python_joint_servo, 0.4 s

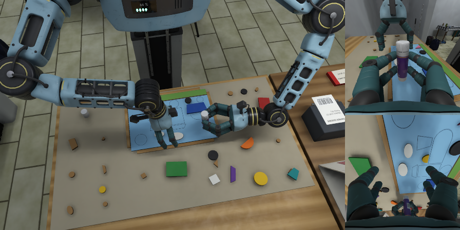R joints 67 33 -97 114 65 -68 -92, 352 -20 73, 0 22 -98, -100 8 2, 95, tips 19 -56 131, 19 55 131, -19 56 131, -19 -55 131. L joints 65 54 -118 87 2 60 129, 350 110 92, -18 -97 -17, -98 18 0, 16, tips 18 16 130, 19 -16 130, -19 -16 130, -19 16 130. Torso joints 747. Base. Camera 723 -53 805, -50 7 -86, 17 99 -2
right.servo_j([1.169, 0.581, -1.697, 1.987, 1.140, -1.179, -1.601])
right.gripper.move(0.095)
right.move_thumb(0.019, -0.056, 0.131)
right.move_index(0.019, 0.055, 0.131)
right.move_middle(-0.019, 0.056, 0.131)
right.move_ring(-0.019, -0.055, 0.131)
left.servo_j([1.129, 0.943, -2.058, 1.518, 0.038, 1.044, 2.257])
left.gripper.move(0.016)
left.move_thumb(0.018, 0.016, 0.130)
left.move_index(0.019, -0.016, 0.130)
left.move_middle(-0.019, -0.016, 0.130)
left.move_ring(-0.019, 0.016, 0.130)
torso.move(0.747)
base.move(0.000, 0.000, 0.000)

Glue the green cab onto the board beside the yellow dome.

right.servo_j([1.053, 0.812, -1.549, 2.129, 1.210, -1.013, -1.210])
right.gripper.move(0.063)
right.move_thumb(0.019, -0.039, 0.131)
right.move_index(0.019, 0.038, 0.131)
right.move_middle(-0.019, 0.038, 0.131)
right.move_ring(-0.019, -0.038, 0.131)
left.servo_j([1.121, 0.943, -2.051, 1.539, 0.049, 1.023, 2.250])
left.gripper.move(0.001)
left.move_thumb(0.018, -0.005, 0.121)
left.move_index(0.020, 0.019, 0.108)
left.move_middle(-0.018, 0.020, 0.107)
left.move_ring(-0.020, -0.021, 0.105)
